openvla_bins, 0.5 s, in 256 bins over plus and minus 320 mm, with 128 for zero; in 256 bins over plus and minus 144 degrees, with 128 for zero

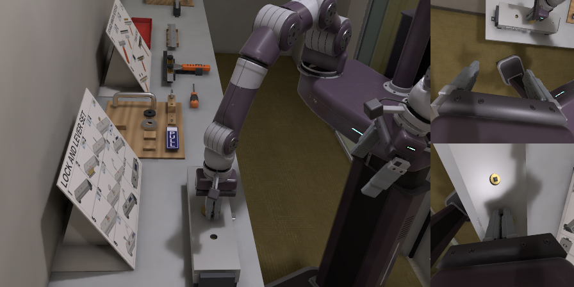R -8 173 1149, -10 83 55, -99 -3 -13, 8. L 283 49 860, -41 67 62, 4 -66 75, 94. Base. Camera 879, 8 -82 -56

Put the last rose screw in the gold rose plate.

128 127 127 128 128 128 54 128 128 128 128 128 128 255 128 128 128
